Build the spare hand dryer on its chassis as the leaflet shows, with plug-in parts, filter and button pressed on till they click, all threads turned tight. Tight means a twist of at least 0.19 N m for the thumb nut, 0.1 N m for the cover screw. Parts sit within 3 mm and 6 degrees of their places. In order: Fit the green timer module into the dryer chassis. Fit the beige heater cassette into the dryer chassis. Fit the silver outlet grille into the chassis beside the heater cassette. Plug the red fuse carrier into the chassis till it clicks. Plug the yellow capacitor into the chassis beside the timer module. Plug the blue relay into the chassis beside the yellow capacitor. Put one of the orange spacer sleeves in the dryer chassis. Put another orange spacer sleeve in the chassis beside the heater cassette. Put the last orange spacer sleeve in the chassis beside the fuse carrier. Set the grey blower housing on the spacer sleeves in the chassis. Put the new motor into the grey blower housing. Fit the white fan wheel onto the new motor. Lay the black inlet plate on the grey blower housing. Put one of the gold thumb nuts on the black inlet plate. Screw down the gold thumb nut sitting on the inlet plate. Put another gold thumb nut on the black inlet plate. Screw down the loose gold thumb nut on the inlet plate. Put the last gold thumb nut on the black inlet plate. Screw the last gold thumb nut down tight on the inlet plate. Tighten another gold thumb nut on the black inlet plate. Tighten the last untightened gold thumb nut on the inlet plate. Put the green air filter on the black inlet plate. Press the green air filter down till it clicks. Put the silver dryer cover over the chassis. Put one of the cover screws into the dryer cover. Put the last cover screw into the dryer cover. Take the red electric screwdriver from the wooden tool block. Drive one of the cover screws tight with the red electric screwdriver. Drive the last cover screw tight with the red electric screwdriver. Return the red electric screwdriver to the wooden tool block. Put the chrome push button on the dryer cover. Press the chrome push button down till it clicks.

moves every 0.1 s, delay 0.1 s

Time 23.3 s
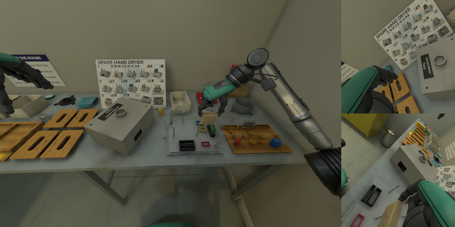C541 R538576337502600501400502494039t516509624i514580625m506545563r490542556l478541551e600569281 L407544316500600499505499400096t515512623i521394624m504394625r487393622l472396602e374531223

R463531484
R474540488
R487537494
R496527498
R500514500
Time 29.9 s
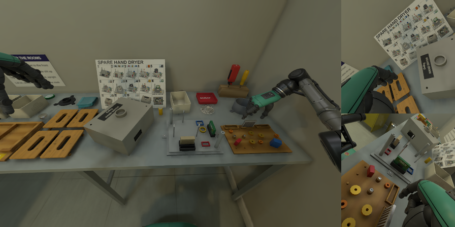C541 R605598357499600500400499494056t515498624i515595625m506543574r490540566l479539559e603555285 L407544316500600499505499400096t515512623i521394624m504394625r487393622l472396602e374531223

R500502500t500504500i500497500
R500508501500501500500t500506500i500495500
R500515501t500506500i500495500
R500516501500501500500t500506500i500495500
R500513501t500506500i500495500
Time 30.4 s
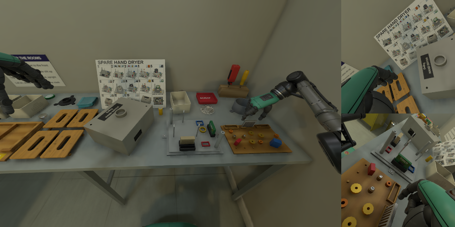C541 R605601357500600500400500495048t515503624i515590625m506543574r490540566l479539559e602556286 L407544316500600499505499400096t515512623i521394624m504394625r487393622l472396602e374531223

R500508501t500505500i500495500
Rt500505500i500495500
Rt500505500i500495500
Rt501500500i500499500
Rt501506500i501493500m500500499
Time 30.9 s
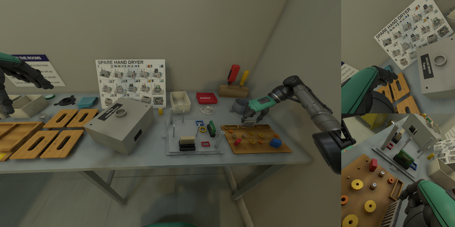C541 R605605358500600500400500495039t515509624i515584625m506543574r490540566l479539559e601556286 L407544316500600499505499400096t515512623i521394624m504394625r487393622l472396602e374531223

Rt501513499i501487499m500500497r500500497l500500498
Rt500518498i501482498
Ri501483498m500500497r500500497l501500497
Rt501519498i502481498m500500497r500500497
Rm500500497l501501498
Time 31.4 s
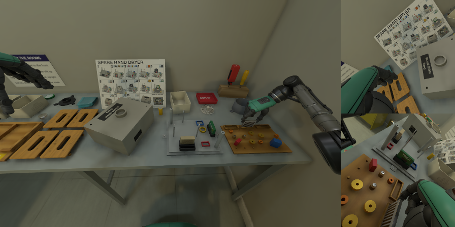C541 R605605358500600500400500495037t515511624i515582625m506543571r490540563l479540556e601556286 L407544316500600499505499400096t515512623i521394624m504394625r487393622l472396602e374531223

Rm500500497r500500497l500500498
Rm500500497l500500498
Rt501519498m500500497r500501497l500500498
hold
R500497499m500500497r500501498l500501498
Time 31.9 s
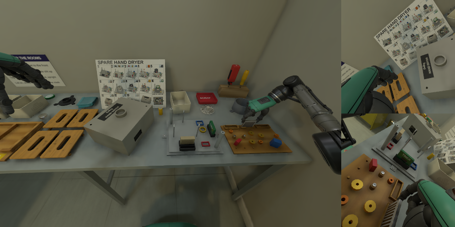C541 R605605358500600500400500495037t515511624i515582625m506543566r490541558l479540553e601556286 L407544316500600499505499400096t515512623i521394624m504394625r487393622l472396602e374531223

R500487500
R498476499i501482498m500501498r500501498
R485466495
R471462488e518510479
R459466482500500500500
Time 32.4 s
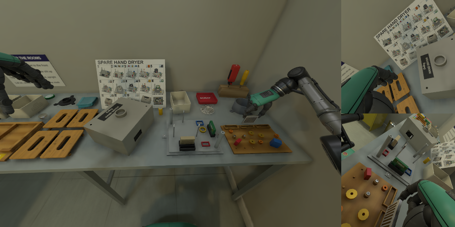C541 R601594356500600500400500495038t515511624i515582625m506544563r490542556l478541551e604557284 L407544316500600499505499400096t515512623i521394624m504394625r487393622l472396602e374530223

R451472479
R447479478
R445483478
R445486477
R444488477
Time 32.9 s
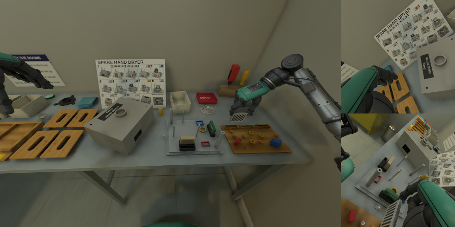C541 R575581345502600501400502495038t515511624i515582625m506544563r490542556l478541551e610563274 L407544316500600499505499400096t515512623i521394624m504394625r487393622l472396602e374531223

R444492477
R443495477
R443498477
R444501477
R445506477e487510506
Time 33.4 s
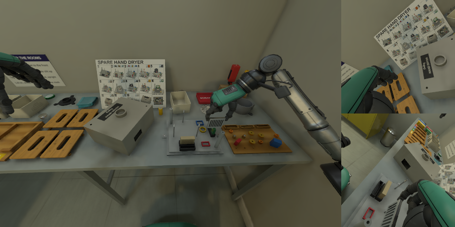C541 R545579333502600501400502496038t515511624i515582625m506544563r490542556l478541551e607569274 L407544316500600499505499400096t515512623i521394624m504394625r487393622l472396602e374531223

R447513478500499501500e486511505
R455525481
R465534486
R481535492
R494528498
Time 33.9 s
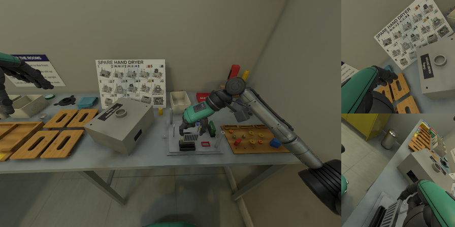C541 R522591323501600501400501495038t515511624i515582625m506544563r490542556l478541551e600577275 L407544316500600499505499400096t515512623i521394624m504394625r487393622l472396602e374531223

R500516500
hold
hold
hold
hold
hold
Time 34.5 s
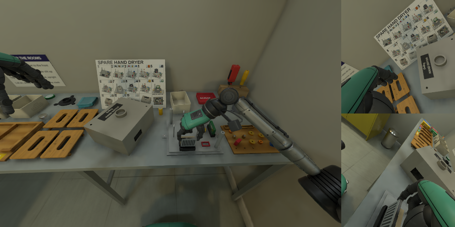C541 R522597323501600501400501495038t515511624i515582625m506544563r490542556l478541551e600579273 L407544316500600499505499400096t515512623i521394624m504394625r487393622l472396602e374531223

R501499500499501500500
R501500501497501499500
R500502501
R500503500499500500500
R500504499
R500505499
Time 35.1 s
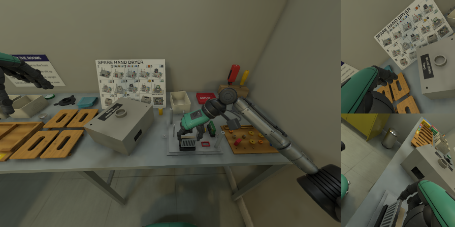C541 R522598323502600498400502496038t515511624i515582625m506544563r490542556l478541551e599579273 L407544316500600499505499400096t515512623i521394624m504394625r487393622l472396602e374531223

R500506500
R500505500
hold
hold
hold
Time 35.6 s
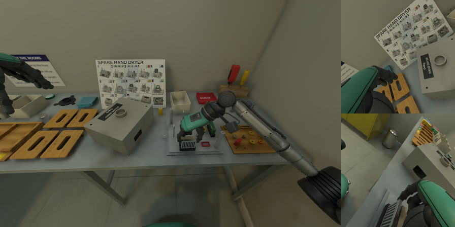C541 R522600323502600498400501496038t515511624i515582625m506544563r490542556l478541551e599580272 L407544316500600499505499400096t515512623i521394624m504394625r487393622l472396602e374531223

R500500500t501528495i503473495r500501500l500501500
R500502500t502535493i504466492m500501500
R500507500t502536492i504465491
R501511500t503536492i504464491
R502512500
R502511500
R502507500
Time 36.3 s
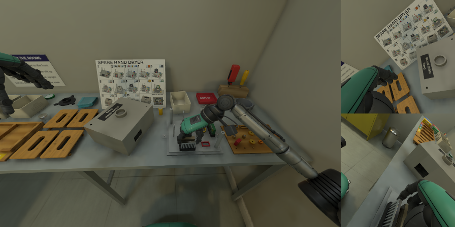C541 R522604323501600498400501496037t514512624i516582625m506545563r490543556l478542551e600581271 L407544316500600499505499400096t515512623i521394624m504394625r487393622l472396602e374531223

hold
hold
hold
R501503500t501518498i500481498
R500501499t499500500i500499500
R500501499t500499500i500501500
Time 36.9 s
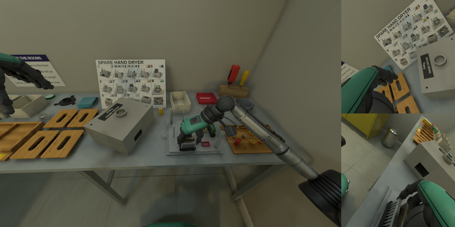C541 R522604324501600499400501496037t514512624i516583626m506545563r490543556l478542551e600581271 L407544316500600499505499400096t515512623i521394624m504394625r487393622l472396602e374531223

Rt500499500i501501500
R500500500t501499500i501501500
R500498500t500498500i500502500
R501489500t500492500i499507500m500499504r500499502l501498502
R502477500500501500500t501494500m500499506r500497504l500499502
